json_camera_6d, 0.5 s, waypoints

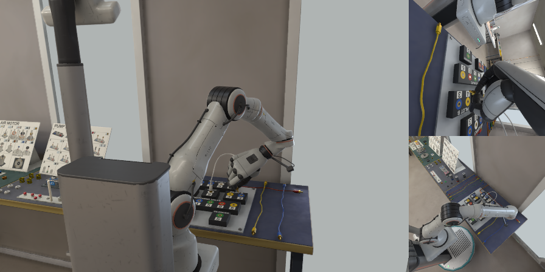R 133 223 1286, -36 70 62, -80 11 -59, 0, tips 24 51 155, 26 78 157, 9 64 91, -14 61 81, -31 59 73. Base. Camera 1477, -2 -97 -26
{"arm": {"position": [0.133, 0.223, 1.286], "rotation": [0.482, 0.703, -0.522, -0.801, 0.112, -0.589], "gripper": 0.000, "thumb": [0.024, 0.051, 0.155], "index": [0.026, 0.078, 0.157], "middle": [0.009, 0.064, 0.091], "ring": [-0.014, 0.061, 0.081], "little": [-0.031, 0.059, 0.073]}, "base": [0.000, 0.000, 0.000]}

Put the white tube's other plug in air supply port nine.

{"arm": {"position": [0.091, 0.186, 1.370], "rotation": [0.395, 0.897, -0.199, -0.752, 0.192, -0.630], "gripper": 0.000, "thumb": [0.027, 0.067, 0.147], "index": [0.029, 0.062, 0.147], "middle": [0.009, 0.064, 0.090], "ring": [-0.014, 0.061, 0.079], "little": [-0.031, 0.060, 0.072]}, "base": [0.000, 0.000, 0.000]}
